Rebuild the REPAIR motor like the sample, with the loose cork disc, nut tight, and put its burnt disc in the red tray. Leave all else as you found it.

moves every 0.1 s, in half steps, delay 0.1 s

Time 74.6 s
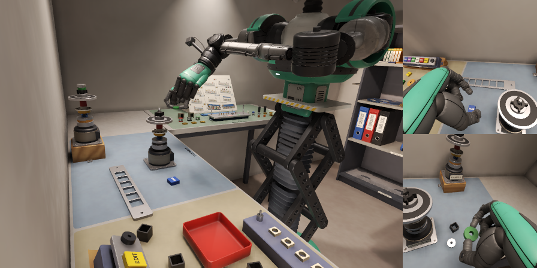C518 R475560501493594467402500521012t517528606i517565608m507545563r490542556l478542551e518486590 L480535454467593517544500590019t515477624i516429625m506456574r490460566l478461560e557490403

R500610500498502499500e472532465 L434514551499490498500
R500610500e471536461 L450514532499494498500
R502606501 L467508514
R502600499 L486504505
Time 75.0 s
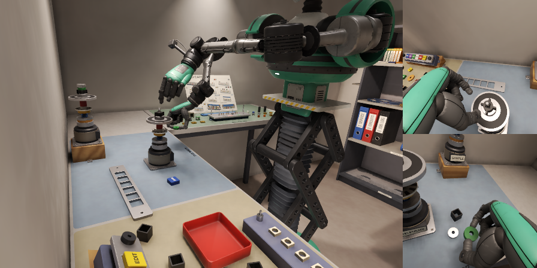C518 R474583501493594466402500521012t517528606i517565608m507545563r490542556l478542551e513493582 L468537463469594512538500593019t515477624i516429625m506456574r490460566l478461560e550489419

R502582499
R500560500
R500534500
R500514500
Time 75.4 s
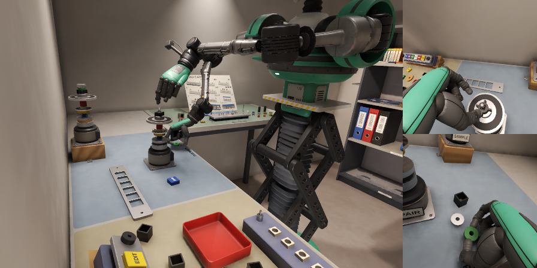C518 R475597501493594466402500521012t517528606i517565608m507545563r490542556l478542551e511499578 L467538463469594513538500593019t515477624i516429625m506456574r490460566l478461560e550489419

hold
hold
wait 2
R500504500 L495518505
R500510500 L492536508
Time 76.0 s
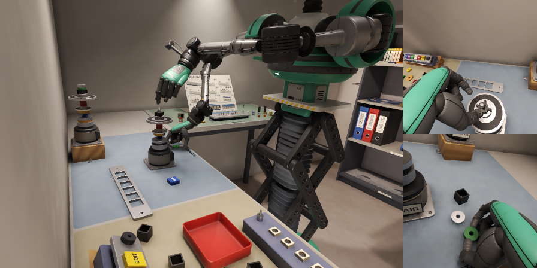C518 R475599501493594466402500521012t517528606i517565608m507545563r490542556l478542551e511500577 L467538463469594513538500593019t515477624i516429625m506456574r490460566l478461560e550489419

R500514500 L489546511
R500512500 L489542511
L492536508
L495524505
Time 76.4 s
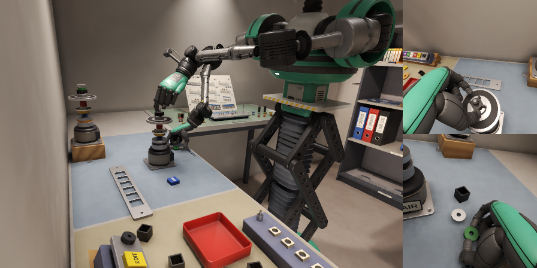C518 R474602501493594466402500521012t517528606i517565608m507545563r490542556l478542551e511501576 L464547465469594513538500593019t515477624i516429625m506456574r490460566l478461560e550493424

L496512499
L498504499
hold
hold
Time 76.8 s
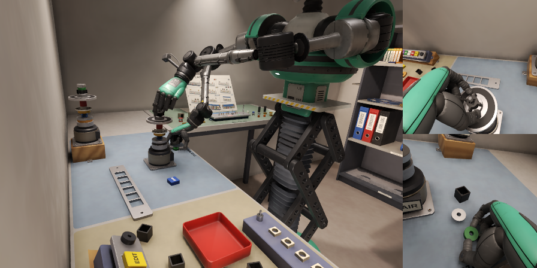C518 R475602501493594466402500521012t517528606i517565608m507545563r490542556l478542551e511501576 L464549466469594513538500593019t515477624i516429625m506456574r490460566l478461560e550494424

hold
Rt500502499i501496499 Lt500496500i499503500
R502500501t499500500i500499500
Rt500499500i500501500 Lt500496500
R500498500t500498500i500502500 Lt500496500i500504500
Rt500497500i500503500
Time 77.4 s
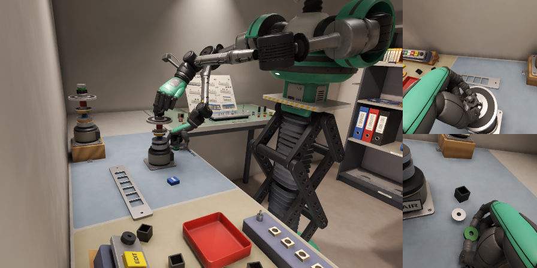C518 R475602501493594466402500521014t517527606i517567608m507545563r490542556l478542551e511501576 L464549465469594513538500593013t515472624i515432625m506456574r490460566l478461560e550494424

Rt500497500i500503500 Lt500497500i500504500
Rt499492501i499508500m500499504r500500503l500499503 Lt499497500i500504500
Rt499494500m500498507r500499504 Lt500498500i501502500
Rm500498507r500497504l501498506 Lt500493498i501507498m500500498r500499498l500500498
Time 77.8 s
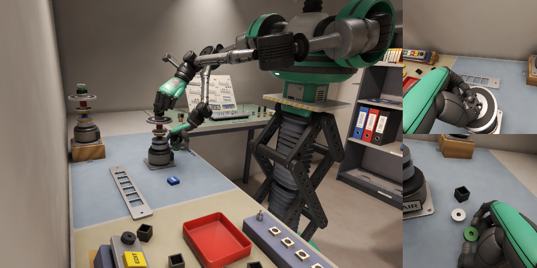C518 R475601501493594466402500521024t516520607i517574608m507543567r490542558l478541553e511501576 L464549466469594513538500593010t515471624i515435626m506456574r490460566l478461560e550493424

Rm500500506r500499505l500499503 L500496500t501488496i502512496m500500497r500500497l501500497
Ri499501500m500501505l500500503 L500488500t502487496i502513496m500500497
R500498500r500500504l500500502 L500474500t502486496i502513496m500500497r500500497l501499497
R502484507r500500502 L500458500m500500497r500500497
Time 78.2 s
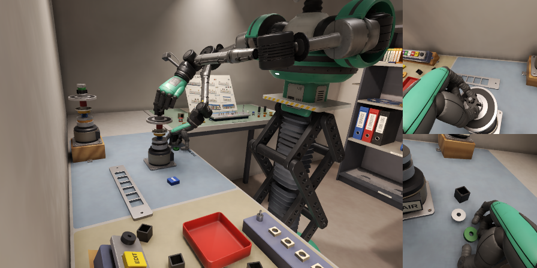C518 R475601501493594466402500521026t516519606i516576608m507544574r490541563l478540557e511501576 L464547466469594513538500593009t515470624i516436625m506456571r490460563l479460557e550492424

R503466511r500500502e505474520 L505446497m500500497l500500498
R502438515500498500500r500500502l501500501e511460534 L526448486m500500497r500500497l500500498
R503416513500494500500e519452543 L551460472
R500400506502492501500 L576486456m500500497r500499497l500499498
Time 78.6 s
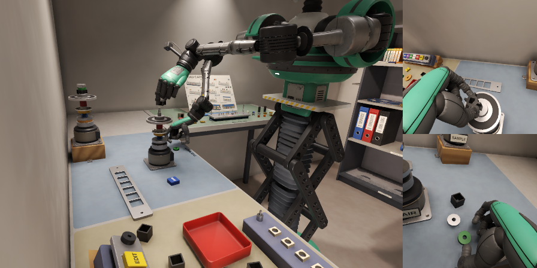C518 R475590504493594466402500520026t516519606i516576608m506544574r490540566l479540559e513494582 L468537463468594513538500593009t516470624i516436625m507456567r490460560l479460554e551488417

R495392495500490500500l500499501 L588512449e534494412
R493390488500488500500 L588544451m500500497r500499498l500499498e539504419
R493388488500486500500 L576568458
R492390485500486500500 L553592473
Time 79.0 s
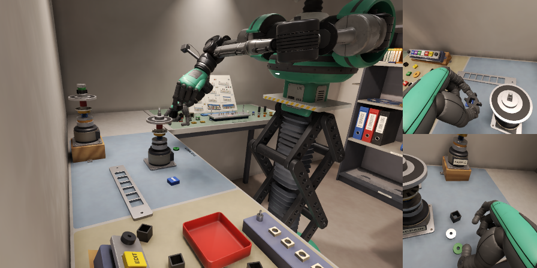C518 R474568502496594466401500512026t516519606i516576608m506544574r490540566l478539559e519486590 L485544454468594513538500593009t516470624i516436625m507456564r490459557l478459552e558489402

R489394480500486500500 L529606485m500499499r500499499l500499499
R484406460500486500500 L512612493500500500500
R478422438500486500500 L503614497
R469452415501488498500 L501614498r499499499
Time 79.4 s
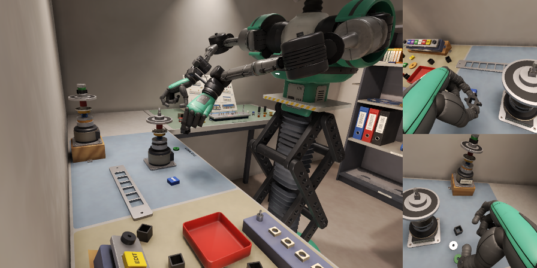C518 R471549495499594466400500503026t516519606i516576608m506544574r490540566l478539559e519482591 L489566452468594513538500593009t516470624i516436625m507455563r490458556l478458551e560499402

R467478402501490498500e431502427 L500614500
R467494400500492500500e431502417 L500608500
R471500409499494502500 L500598500
R478502430498496501500 L501574498
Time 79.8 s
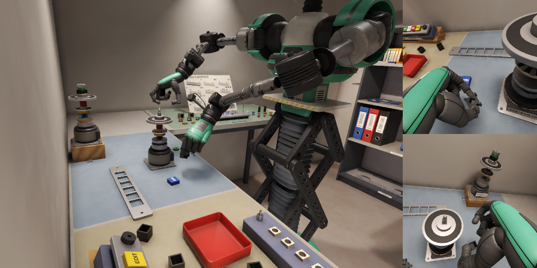C518 R465546476501594466400500497026t516519606i516576608m506544574r490540566l478539559e506483575 L489588452468594513538500593009t516470624i516436625m507455563r490457556l478458551e561509408

R486500453 L502548501
R494498478500498500500 L502522501
hold
L500500500
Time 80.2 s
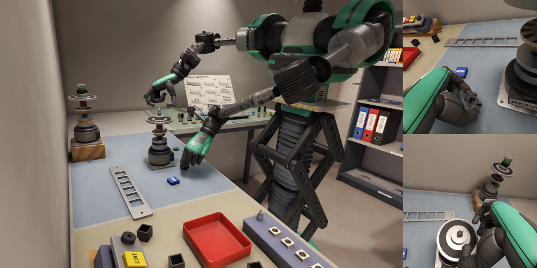C518 R463546469502594466400500495026t516519606i516576608m506544574r490540566l478539559e503484570 L489595452468594513538500593009t516470624i516436625m507455563r490457556l478458551e562512410

hold
hold
R498518491 L500504500
R498534485 L500508500
R497544481 L500512500
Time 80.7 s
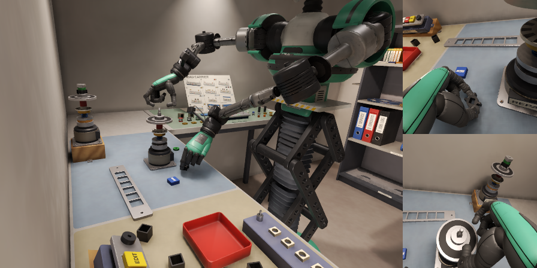C518 R463548468502594466400500495026t516519606i516576608m506544574r490540566l478539559e502485568 L489595452468594513538500593009t516470624i516436625m507455563r490457556l478458551e562512411

R497540481 L500510500
R500532485 L500506500
R500522492
hold
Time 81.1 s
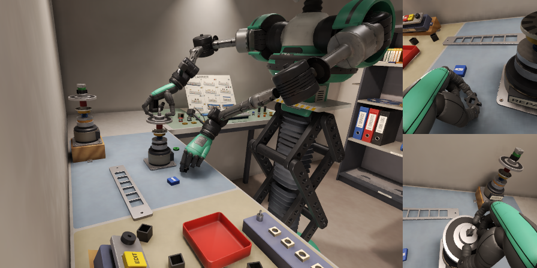C518 R462556465502594466400500495026t516519606i516576608m506544574r490540566l478539559e501488564 L489597452468594513538500593009t516470624i516436625m507455563r490457556l478458551e562513411

R501504498
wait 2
Ri500499500
Rt501505500i501495500 Lt501493498i501506498
R500504500 L500500500t499500500i500501500
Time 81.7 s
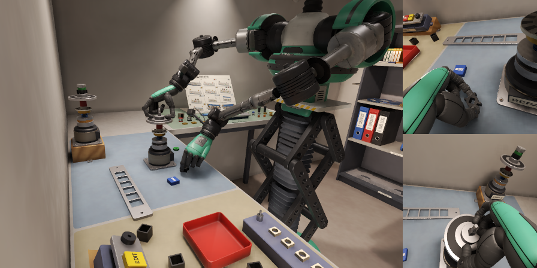C518 R462557465502594466400500495026t516519606i516575607m506544574r490540566l478539559e501488564 L489597452468594513538500593009t516470624i516436625m507455563r490457556l478458551e562513411

Ri500495500 Lt500501500i500499500
Rt500501500i500495500 L500498500t500502500i500499500
Rt499497500i500498500 Lt500502500i500498500
Rt499501499i500497499r500500499 Lt500503500i500497500
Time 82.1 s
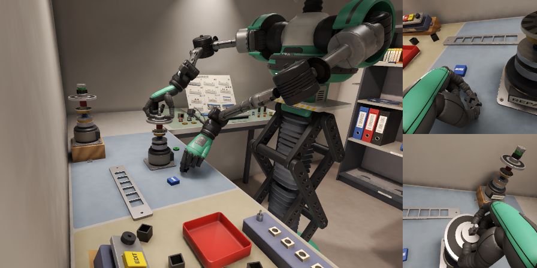C518 R462557465502594466400500495020t517521606i517570607m507544574r490540566l478539559e501488564 L489597452468594513538500593013t516472624i516434625m507455563r490457556l478458551e562513411

Rt500506499i501494498m500500497r500500497l501500497
Rt500510498i501491497 Lt500503500m500501504r500502503l500500502
R502498501m500500497r500500497 Li500499500m500500506r500502506l501502504
R500490500t501511497i502489496m500500497r500500497l501501497 Lt500502500i500499500m500500506r500502506l501503506
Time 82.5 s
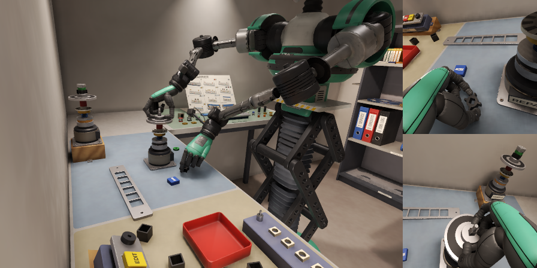C518 R462557465502594466400500495019t517523606i517569607m507544571r490540564l479539557e501488564 L489597452468594513538500593016t516475624i516431625m507456565r490459557l478458552e562513411

R500476500m500500497r500500497e499484504 L502492499m500500506r500500503l500502503
R500456500t501509497i502489496m500500497r500500497 L507476496i499499500m500501505r500500502l500500502
R502440501t501511497i502488496m500500497r500500497l500500498 L512454495m500500502r500500502l500500502
R502428501m500500497l500500498 L514432494500504500500m500500502
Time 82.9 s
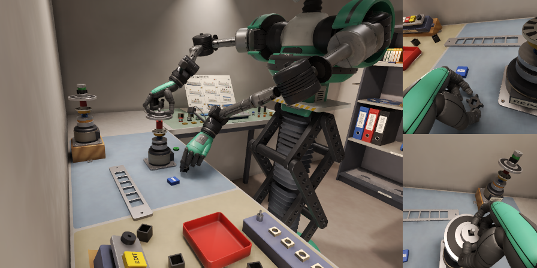C518 R462550465502594466400500495018t517523607i517569608m507544567r490540560l479540554e501485565 L490592451468594513538500593018t515476624i515430625m507456573r490460563l478460557e562510408

R498430514i502488495m500500497r500501497l500500498 L512414495500508500500r500500502
R495444540500500500500m500500497l500501498 L501402496500514500500r500500502l501500501
R491466570 L492396500502518501500
R489488594 L489394501501518502500l501500501e507448460
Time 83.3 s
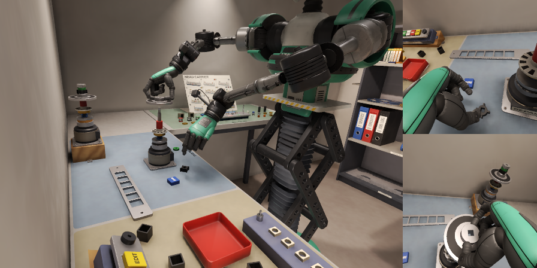C518 R461539472502594466400500495018t517523607i517569608m507544563r491541557l479541551e504481573 L491574450469594516545500589018t515476624i515430625m507456574r490460565l479460559e563500399

R488504606t501511496m500501499r499501499l500501499 L484394504501520502500r500500501l500501501e506450469
R488510611 L475398508499520502500e502450478
R487512610 L454412516500520500500
R487518608r500502499 L434438530502520501500
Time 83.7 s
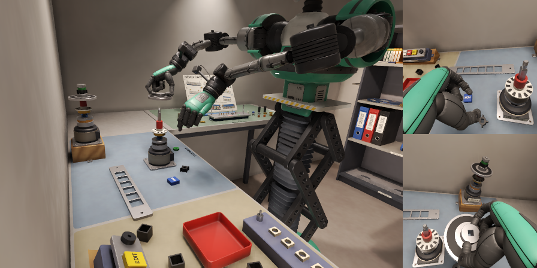C518 R459540494502594466400500495019t517523607i517569608m507545562r490542556l478542551e517480589 L486554452470593520557500582018t515476624i515430625m507456574r490460566l478461560e563490395

R487532602 L419462538501518502500
R490552591 L417484539501514502500
R492576566 L430498535499510502500
R496594538 L449502526501508502500
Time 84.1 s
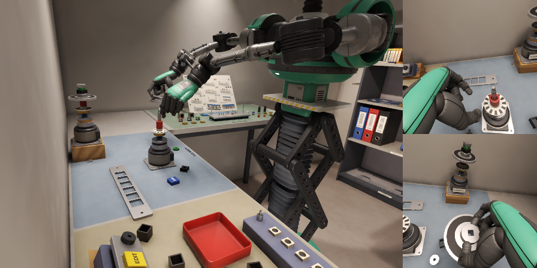C518 R456550512502594466400500495019t517523607i517569608m507545562r490543556l478542550e527480597 L470549460472593524566500575018t516476624i515430625m507456574r490460566l478461560e556488404

R498606516 L469502514
R501608504
R502608499 L498500501500500500500
R502608499e459528462
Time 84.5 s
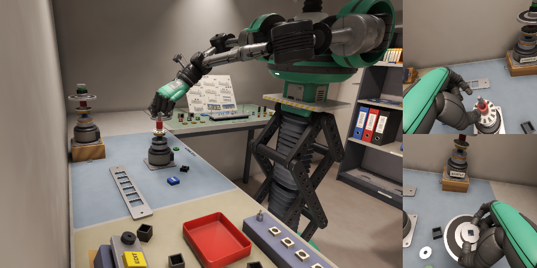C518 R456573514502594466400500495019t517523607i517569608m507545562r490543556l478542550e522485593 L466549462472593525567500574018t516476624i515430625m507456574r490460566l478461560e555489407

R501606498
R498598499
R502584501
R500558500
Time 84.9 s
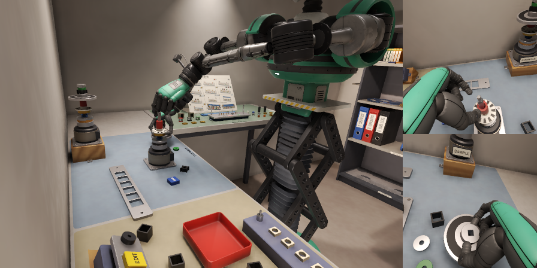C518 R456593514502594466400501494019t517523607i517569608m507545562r490543556l478542550e515492585 L466549462472593525567500574018t516476624i515430625m507456574r490460566l478461560e555489408

R501532498
R500512500
hold
hold
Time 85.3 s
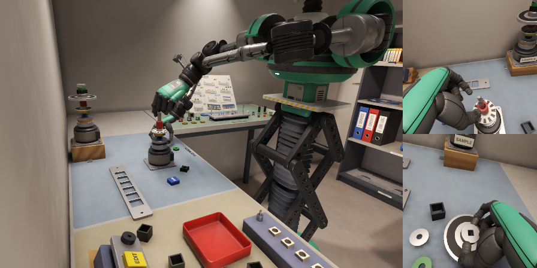C518 R456597514502594466400500495019t517523607i517569608m507545562r490543556l478542550e514495583 L466549462472593525567500574018t516476624i515430625m507456574r490460566l478461560e555489407

R500498500
L500502500
R500502500 L500518506
R500508500 L499534512
R502510501 L496544515
R502510501 L490542514
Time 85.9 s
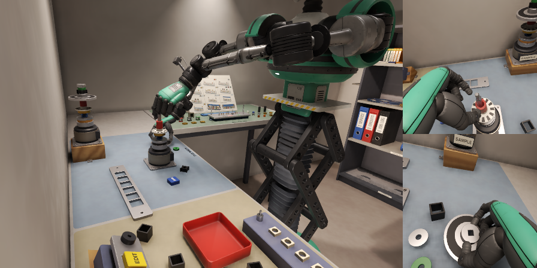C518 R456598514502594466400500495019t517523607i517569608m507545562r490543556l478542550e514495583 L466553463472593525567500574018t516476624i515430625m507456574r490460566l478461560e554490409

L491534510
L494522507
L498510501
hold
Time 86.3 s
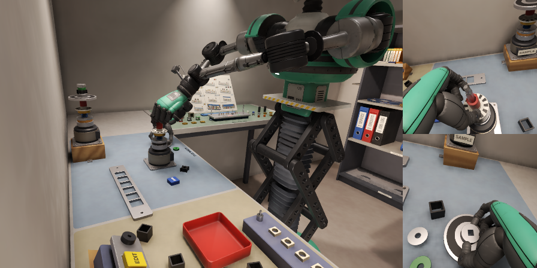C518 R456599514502594466400500495019t518523607i517569608m507545562r490543556l478542550e514496583 L464560465472593525567500574018t516476624i515430625m507456574r490460566l478461560e553494413

hold
hold
Rt500506498i501494498 L500500500t499496500i500504500
R500498500t499500500i500499500
Rt500499500i500501500 Li500504500
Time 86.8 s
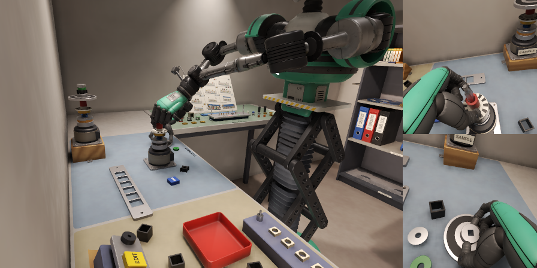C518 R456599514502594466400500495019t518523607i517569608m507545562r490543556l478542550e514496583 L464560465472593525567500574014t515474624i515432625m507456574r490460566l478461560e553494413

R500496500t500498500i500502500 Lt500497500i500504500
R500496500t500497500i500502500 Lt500497500i500504500
R501494498t500497500i500502500 Lt500497500i500504500
R501496498t499496500i499505500m500499504r500498504l501498502 Lt500496500i500505500
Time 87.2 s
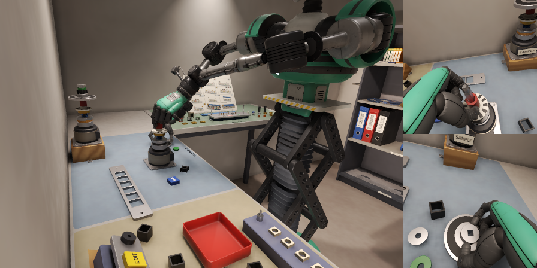C518 R456599514502594466400500495024t517520607i517572608m507545562r490543556l478542550e514496583 L464560465472593525567500574010t515471624i515436625m507456574r490460566l478461560e553494413

Rt499498499i499504499m500499506l500498505 Lt501498499i501503499
Rm500500507r500498507l500499504 Lt501493498i501507498m500500498r500500498l501499498
R500500500m500500506r500500504l500499506 L500498500t501489497i502510496m500500497r500500497
Rm500500506r500500504 L500492500l501499497
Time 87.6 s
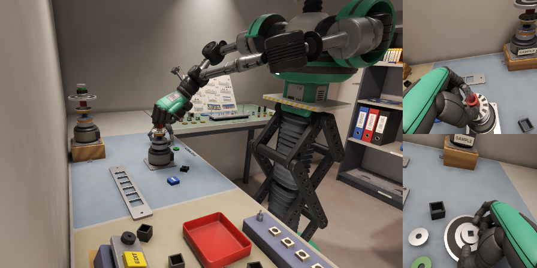C518 R456599514502594466400500495027t517518606i516576607m507544570r490541562l478540556e514495583 L464560465472593525567500574009t515470624i515437625m507456572r490460565l479461558e553494413

Rr500500502l501499504 L502482501t501489497i502510497m500500497r500500497
Rr500500502 L502468501m500500497r500500497l501500498
Rr500500502 L500454500m500500497l500500498
L500440500m500500497r500500497l500500498
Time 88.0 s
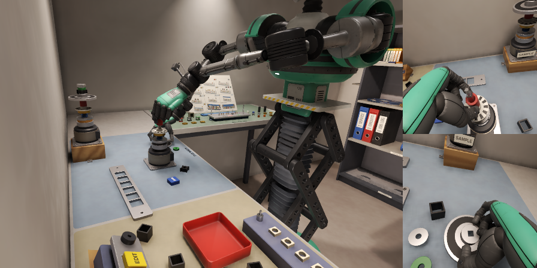C518 R456599514502594466400500495027t517518606i516576607m507544574r490541565l479539559e514495583 L464554465472593525567500574008t515469624i516437625m507456568r490460561l479460556e553491412

R499496502r500499501 L500432500
R500482508 L500430500i501511497m500500497r500499497l500499498
R501460513 L501432496
R501430513 L511444474m500500497r500499498l500499498
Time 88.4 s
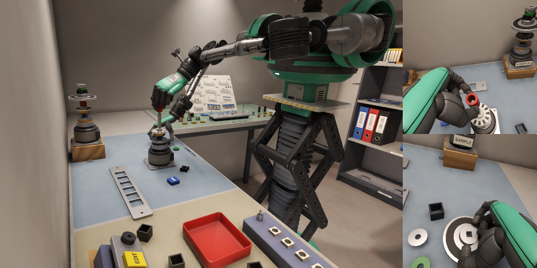C518 R456595515502594466400500495027t517518606i516576607m507544574r490540566l479539560e515493585 L464541465472593525567500574008t515469624i516437625m507456565r490459558l478459553e553485410

R501406504 L521460446
R502390492498500499500 L530486419
R506384479 L534514406m500499499r500499499l500499499
R506386462 L533546409
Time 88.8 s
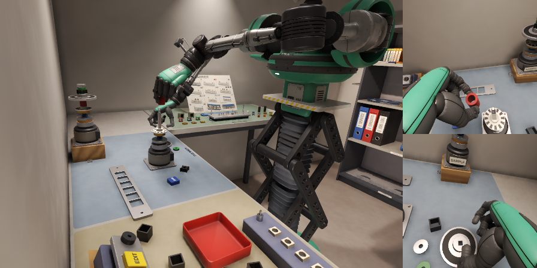C518 R457574514502594465400500495027t517518606i516576607m507544574r490540566l479539559e521485592 L469537451472593525567500574008t515469624i516437625m507456563r490459557l478459552e560482397

R508398446 L527572424
R511426422498500499500 L517594453r500499499
R515454400e453496460 L509604474
R516480386e436502439 L503610490
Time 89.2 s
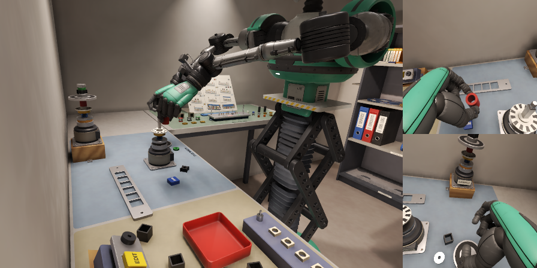C518 R459559500502593465400500496027t517518606i516576607m507544574r490540566l479539560e518483590 L474554440472593525567500574008t515469624i516437625m507455563r490458556l478458551e566489391

R513492383e433510426 L501612496
R516504386e439518421 L500614500
R516502395 L500610500
R514502419 L501606502
